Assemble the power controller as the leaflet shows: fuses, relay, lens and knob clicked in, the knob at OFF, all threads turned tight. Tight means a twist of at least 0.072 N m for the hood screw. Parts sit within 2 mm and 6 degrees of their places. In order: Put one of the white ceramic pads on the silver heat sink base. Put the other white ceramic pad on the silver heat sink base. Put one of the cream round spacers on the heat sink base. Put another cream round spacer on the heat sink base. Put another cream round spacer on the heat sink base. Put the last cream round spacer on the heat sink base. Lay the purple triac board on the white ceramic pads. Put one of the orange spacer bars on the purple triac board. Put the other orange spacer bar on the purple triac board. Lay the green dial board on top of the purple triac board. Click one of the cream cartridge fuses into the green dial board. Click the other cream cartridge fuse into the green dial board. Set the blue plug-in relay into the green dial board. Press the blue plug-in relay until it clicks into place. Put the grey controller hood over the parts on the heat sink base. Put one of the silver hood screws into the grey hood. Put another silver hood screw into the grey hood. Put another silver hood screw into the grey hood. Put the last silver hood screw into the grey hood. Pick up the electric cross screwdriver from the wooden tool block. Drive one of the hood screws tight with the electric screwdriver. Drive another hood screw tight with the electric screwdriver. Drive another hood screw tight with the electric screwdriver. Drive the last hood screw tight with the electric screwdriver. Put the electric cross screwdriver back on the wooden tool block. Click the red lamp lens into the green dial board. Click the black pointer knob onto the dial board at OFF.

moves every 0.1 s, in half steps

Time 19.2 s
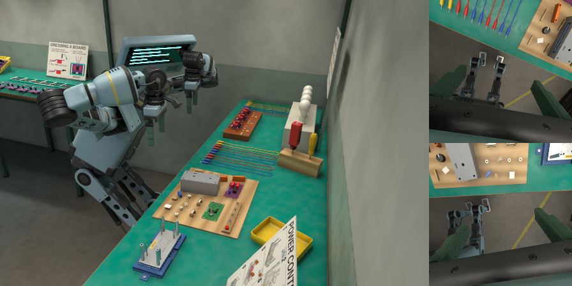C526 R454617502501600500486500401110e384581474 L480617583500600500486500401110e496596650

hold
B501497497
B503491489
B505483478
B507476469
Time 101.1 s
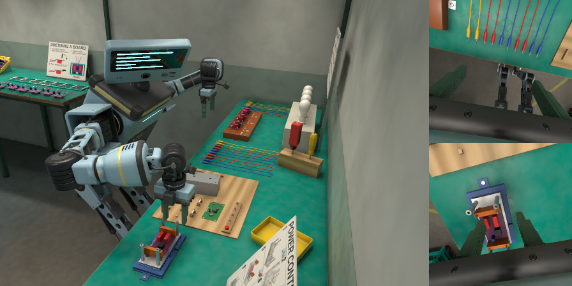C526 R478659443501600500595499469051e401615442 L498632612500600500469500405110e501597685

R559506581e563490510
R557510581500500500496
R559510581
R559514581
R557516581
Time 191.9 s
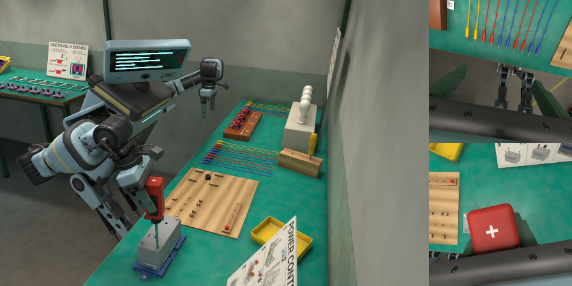C526 R467625414542591496493500400042e382612442 L497632611500600500469500405110e501597684

R502510500
R502514500
R502516498
R502516498
hold
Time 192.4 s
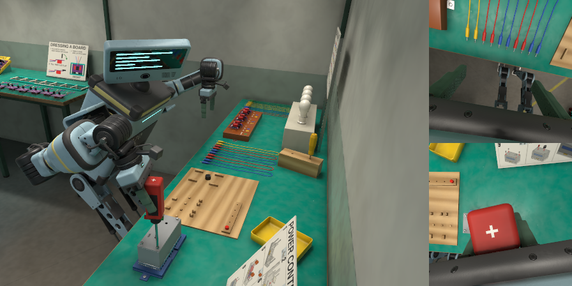C526 R467625414543590496493499400042e381612442 L497632611500600500469500405110e501597684

R502518498
hold
hold
hold
hold
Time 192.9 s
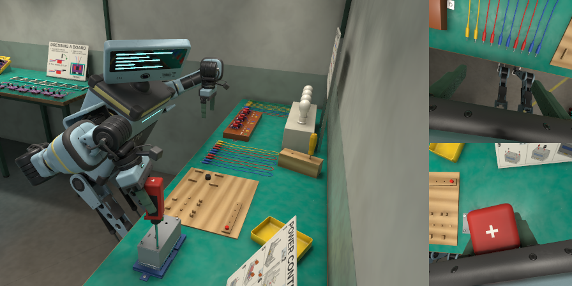C526 R467625414543590496493499400042e381612442 L497632611500600500469500405110e501598684

hold
R502516498
hold
hold
hold
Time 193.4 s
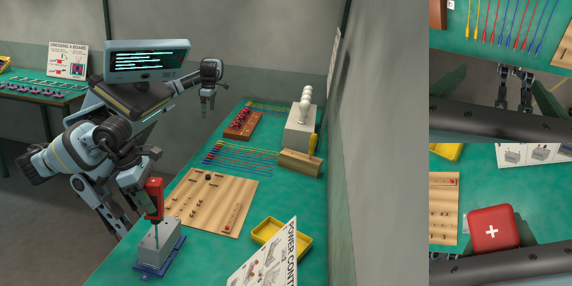C526 R467625414543590496493499400042e381612442 L497632611500600500469500405110e501597684

hold
R502516498
hold
R504516498
hold
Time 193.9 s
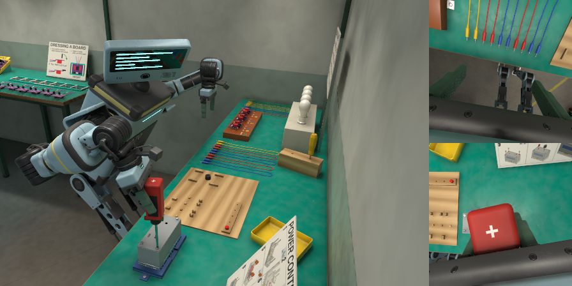C526 R467626414543590496493499400042e381612442 L497632611500600500469500405110e501597684

R502516498
R502516498
hold
hold
hold
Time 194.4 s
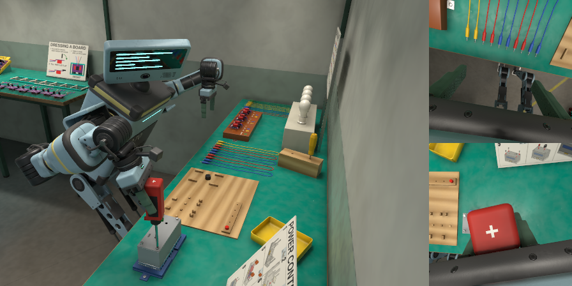C526 R467626414543590496493499400042e381613442 L497632611500600500469500405110e501597684

R502516498
hold
hold
hold
hold
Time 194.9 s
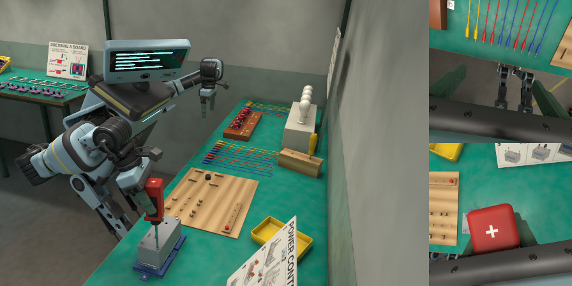C526 R467626414543590496493499400042e381613442 L497632611500600500469500405110e501597684

hold
hold
R502516498
hold
hold
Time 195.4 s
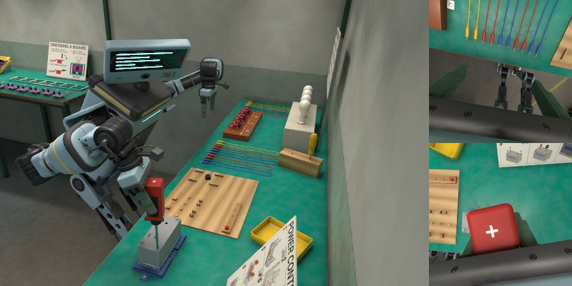C526 R467626414543590496495498400042e381613442 L497632611500600500469500405110e501597684

hold
hold
hold
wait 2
R502508496502502500500
R502504498502498500500
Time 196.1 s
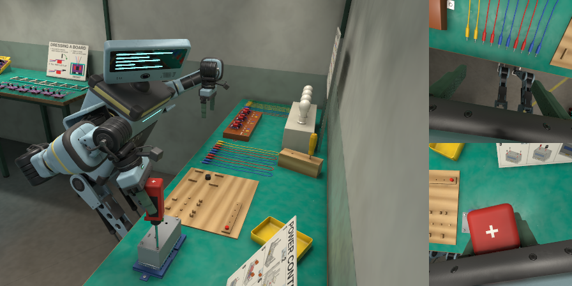C526 R467626414543590497495499400042e381613442 L497632611500600500469500405110e501597684

R502500498502490500500
R502496500502484500500
R502490500500488500500
R500482502
R500484502
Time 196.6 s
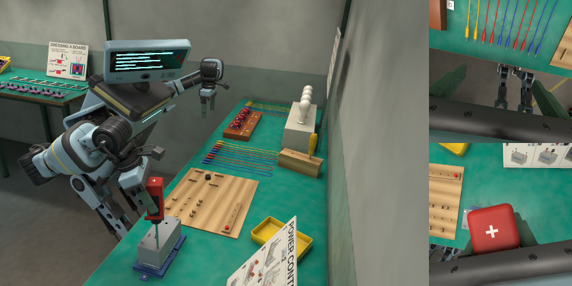C526 R467625414542591501503499400042e383612442 L498632611500600500469500405110e501597684

Re500490502
R500498500
hold
hold
R489490505500504498500
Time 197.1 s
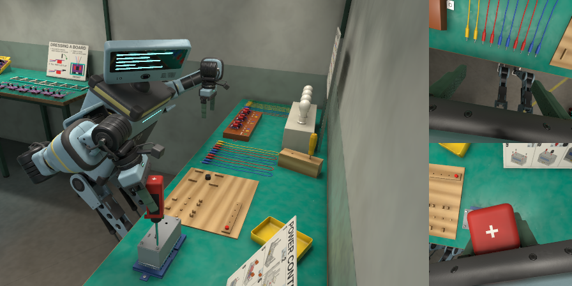C526 R467624414543591501503499400042e383611442 L498632611500600500469500405110e501598684

R475484509500508498500
R456486513500510500500
R446492518500512500500
R456502515500510500500
R475510509502506500500
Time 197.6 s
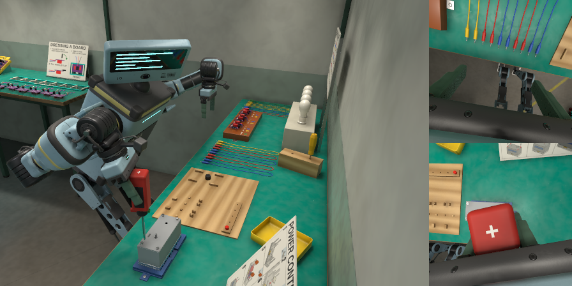C526 R457622418543590497494499400042e374615443 L497632611500600500469500405110e501598684

R490508503
hold
R500498502
hold
hold
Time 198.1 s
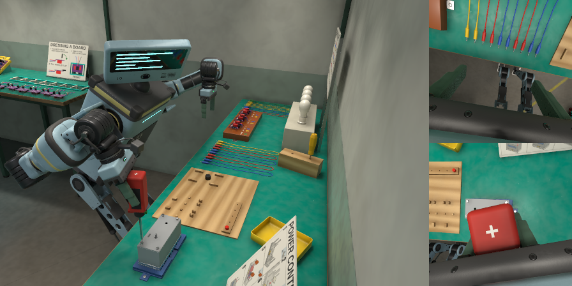C526 R455623418543590497493500400042e372616443 L498632611500600500469500405110e501598684

R500500500
R500502500500502500500
R500504500
R500504500
R500506500
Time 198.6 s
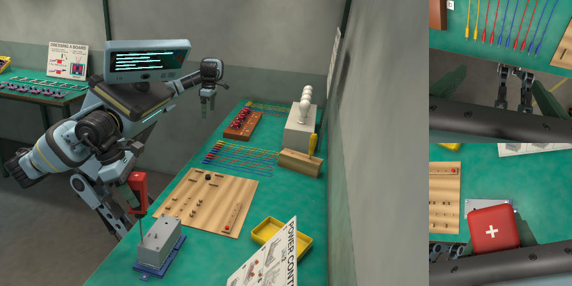C526 R456624418543590497492500400042e372616443 L498632611500600500469500405110e501598684

R498506500
hold
hold
R500506500500500502500
hold
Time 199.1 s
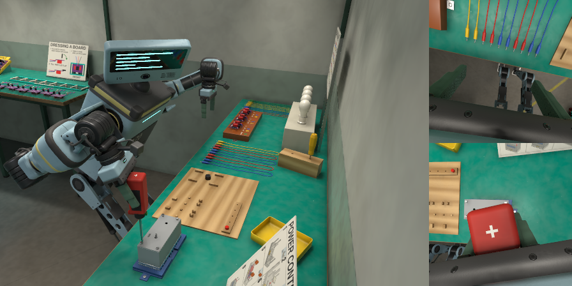C526 R455624418543590496492499400042e372616444 L497632611500600500469500405110e501598684

R500504500
R500496500
R500490500
R500488500
R500492502
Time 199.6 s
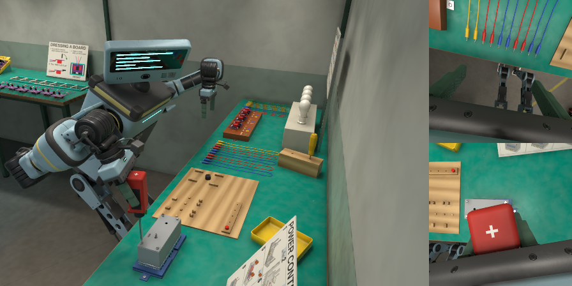C526 R455623418543590497492500400042e373616443 L498632611500600500469500405110e501598684

hold
hold
R500500500
R500502500
R500504500
R500504500
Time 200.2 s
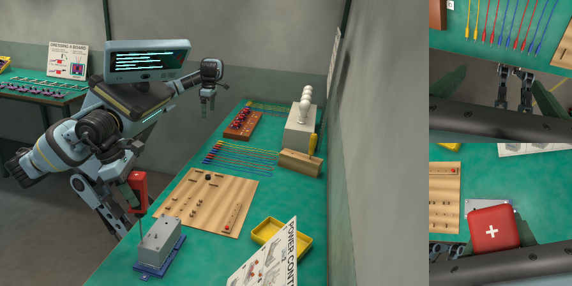C526 R456624418543590496492500400042e372616443 L498632611500600500469500405110e501598684

R498506500
R498506500
hold
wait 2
R502504500
R502510500
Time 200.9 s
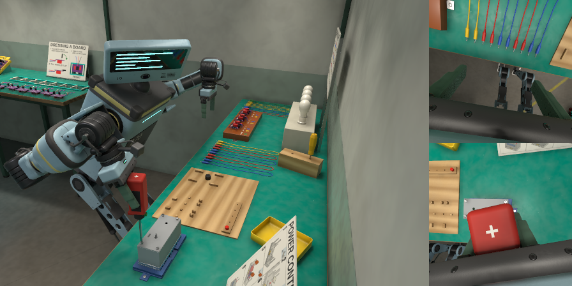C526 R455625418542590496492500400042e372616444 L497632611500600500469500405110e501598684

R502512500
R502516498
R502516498
hold
R502516498
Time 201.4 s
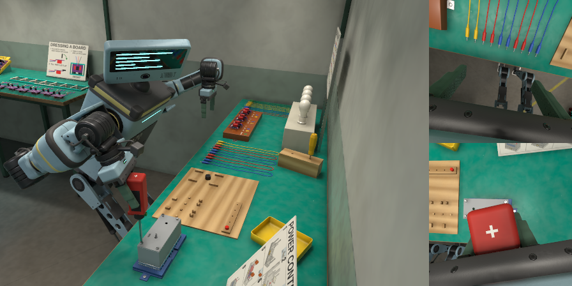C526 R455625418543590496492499400042e371617444 L497632611500600500469500405110e501598684

hold
R502516498
hold
R502516498
hold
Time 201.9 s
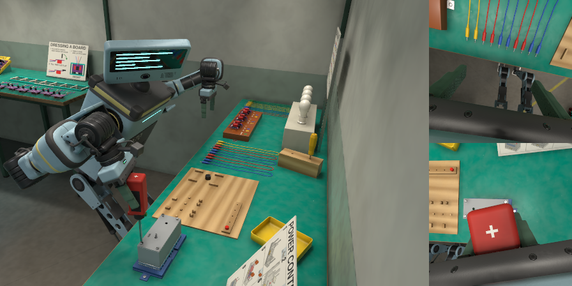C526 R455625418543590496492499400042e371617444 L497632611500600500469500405110e501598684

R502516498
hold
R502516498
hold
R502516498
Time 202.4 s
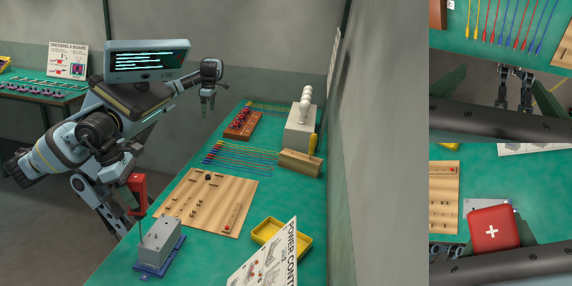C526 R455625418543590496492499400042e371617444 L497632611500600500469500405110e501598684

hold
hold
R504516498
hold
R502516498
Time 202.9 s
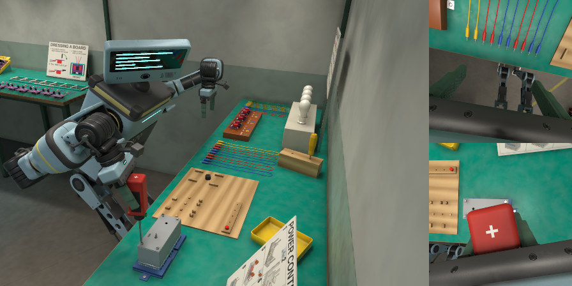C526 R455626418543590496492499400042e371617444 L497632611500600500469500405110e501598684

R502516498
hold
hold
hold
R502516498
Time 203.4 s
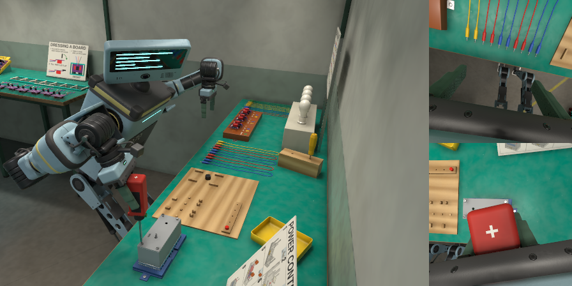C526 R455626418543590496492499400042e371617444 L497632611500600500469500405110e501598684

hold
hold
hold
hold
hold
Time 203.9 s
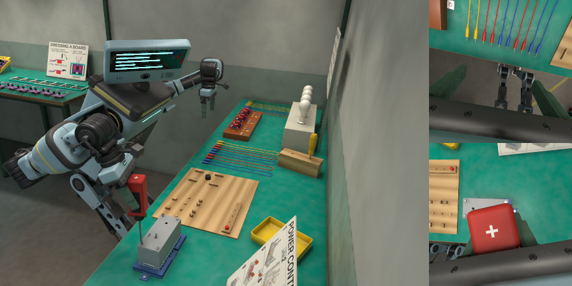C526 R455626418543590496493499400042e371617444 L497632611500600500469500405110e501598684

hold
hold
hold
hold
hold
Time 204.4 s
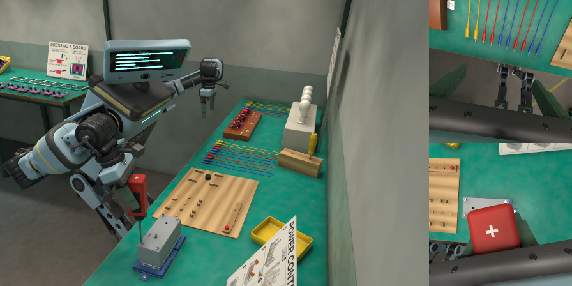C526 R455626418543590496494499400042e371617444 L497632611500600500469500405110e501598684

hold
hold
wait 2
R502508498502500500500
R502504498502496500500
R502500498502490500500
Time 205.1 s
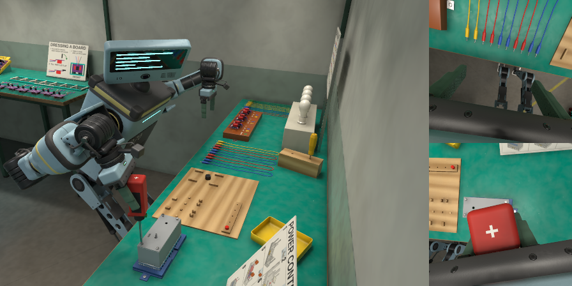C526 R455626418543590498496499400042e371617444 L497632611500600500469500405110e501598684

R502496500500484500500
R500488500
R500482502500496498500
R500486502
R500494500500500500500
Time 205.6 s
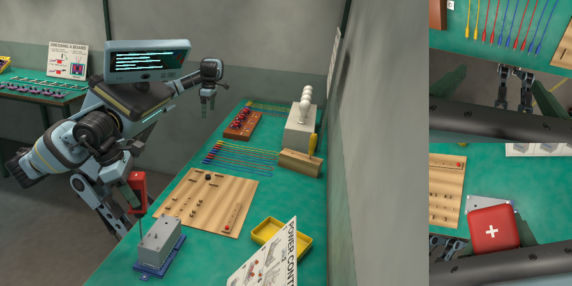C526 R455624418543590501503500400042e373616443 L497632611500600500469500405110e501598684

hold
hold
R503490512500502500500
R507482527
R516482550500504500500
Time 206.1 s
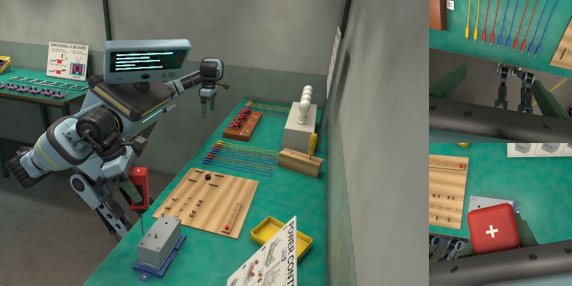C526 R457621422543590500501500400042e373615443 L497632611500600500469500405110e501598684

R524488569500506500500
R527492582500508500500
R528494586500508500500
R527498582500508500500
R524504571500506498500
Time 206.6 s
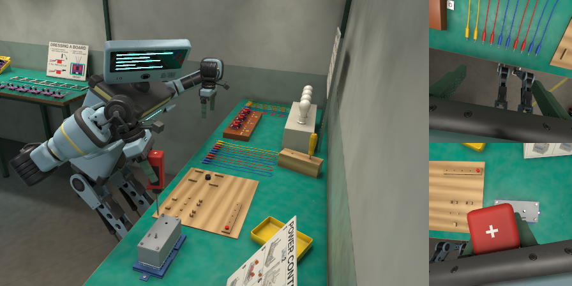C526 R464620445543590497494500400042e377613443 L498632611500600500469500405110e501598684

R516510548502504498500
R507514525
R503508508
R500500502
hold
hold
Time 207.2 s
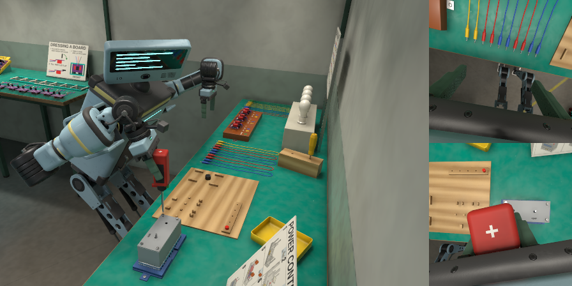C526 R466623450543590498493501400042e378613443 L498632611500600500469500405110e501598684

R500502500
R500504500
R500504500
R500504500
R498506500
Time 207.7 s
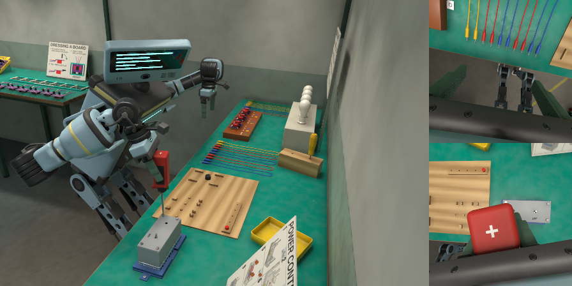C526 R466624450543590498493501400042e377614443 L498632611500600500469500405110e501598684

R498506500
hold
hold
R502506500
R502510500
R502514500
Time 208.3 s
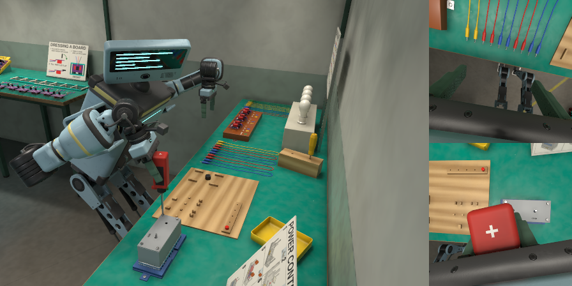C526 R466625450543590497493500400042e377614443 L497632611500600500469500405110e501598684

R502516500500500500500
R502516498
hold
hold
R502518498
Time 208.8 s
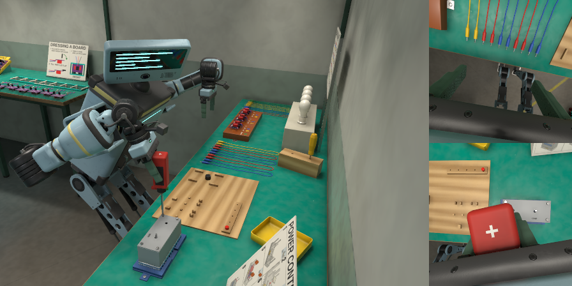C526 R466625450543590497493500400042e376614443 L497632611500600500469500405110e501598684

hold
hold
hold
hold
hold
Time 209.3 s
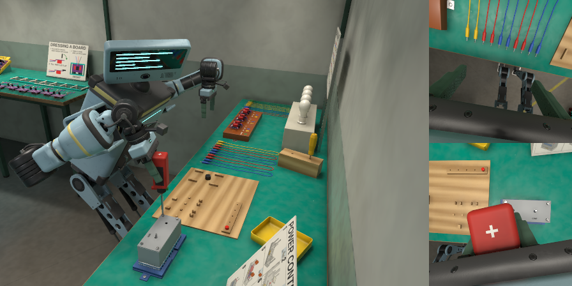C526 R466625450544590497493500400042e376614443 L497632611500600500469500405110e501598684

hold
hold
R504516498
hold
R502516498
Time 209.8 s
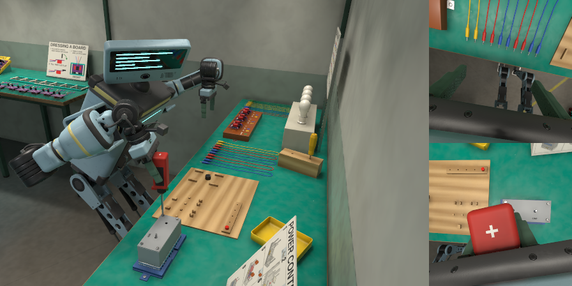C526 R466625450543590497493500400042e376614443 L497632611500600500469500405110e501598684

R502516498
hold
hold
R502516498
hold
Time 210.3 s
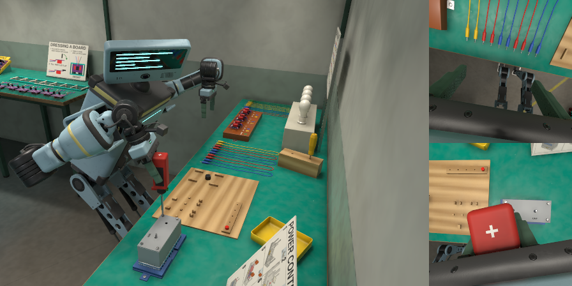C526 R466625450544590497493500400042e376614443 L497632611500600500469500405110e501598684

R502516498
hold
R504516498
hold
hold
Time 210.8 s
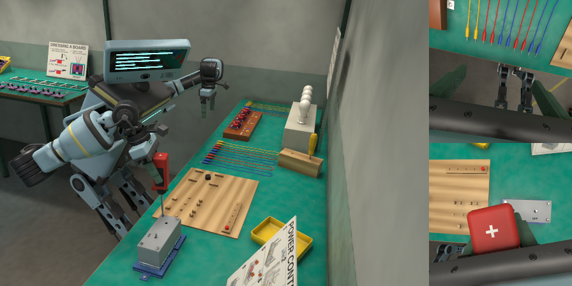C526 R466626450543590497494500400042e376614443 L497632611500600500469500405110e501598684

hold
R502516498
hold
hold
hold
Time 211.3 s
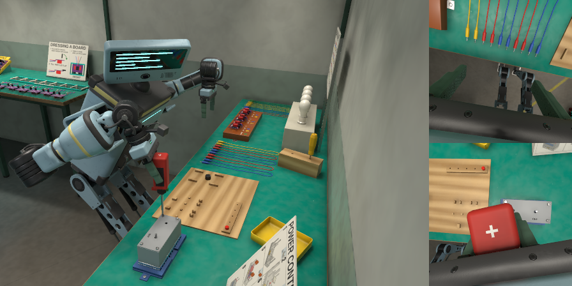C526 R466626450543590497495499400042e376614443 L497632611500600500469500405110e501598684

hold
hold
hold
hold
hold
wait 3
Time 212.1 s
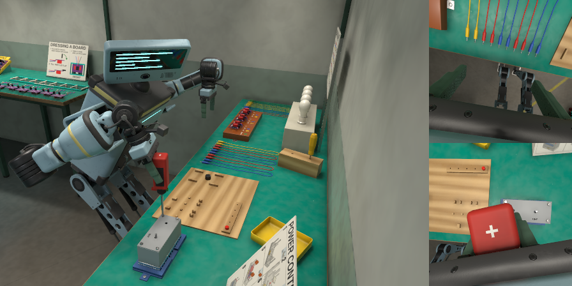C526 R466626450543590497495499400042e376614443 L497632611500600500469500405110e501598684

R502510496502502500500
R502504496502498500500
R502502498502490500500
R502498500500484500500
R502490500
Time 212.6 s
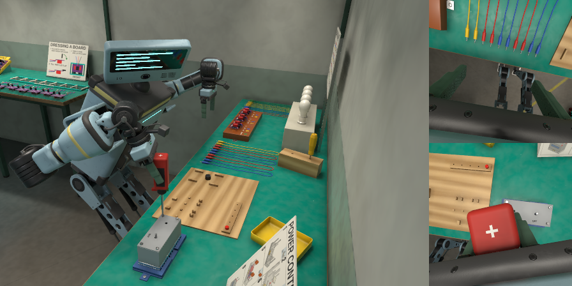C526 R466626450543590501503500400042e376614443 L498632611500600500469500405110e501598684

R500482500
hold
R500494500
R500496500500498500500
hold
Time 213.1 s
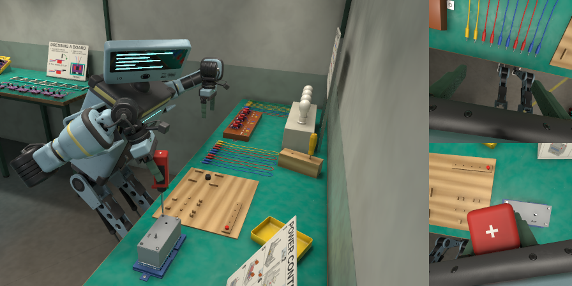C526 R466624450543590502503500400042e377614443 L498632611500600500469500405110e501598684

hold
R510492497500504500500
R523484493500508500500
R542486487500510500500e534478498
R554492482500514500500
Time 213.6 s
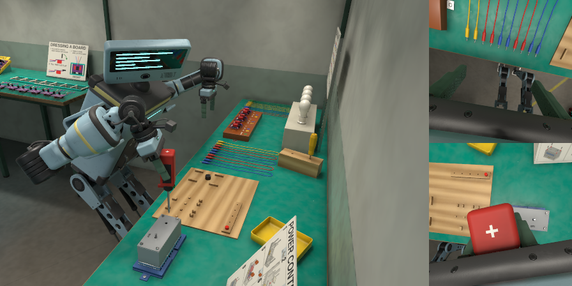C526 R473621447543590499497501400042e382611442 L497632611500600500469500405110e501597684

R544502485498512498500
R525510491
R509506495500502500500
hold
hold
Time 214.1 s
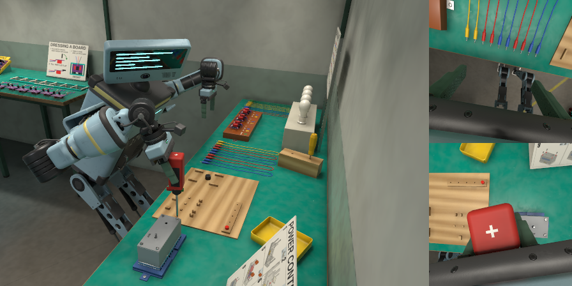C526 R478623445543590497493500400042e387609442 L497632611500600500469500405110e501597684

R500502502
R500504502
R498504500
R498504500
R500506502
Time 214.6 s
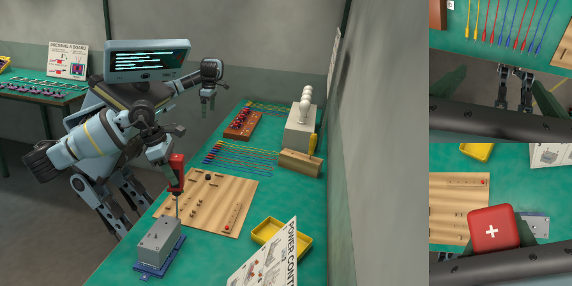C526 R478624446543590497493500400042e387610442 L498632611500600500469500405110e501597684

R500506502
hold
hold
R500506500
R500510500
R500514498
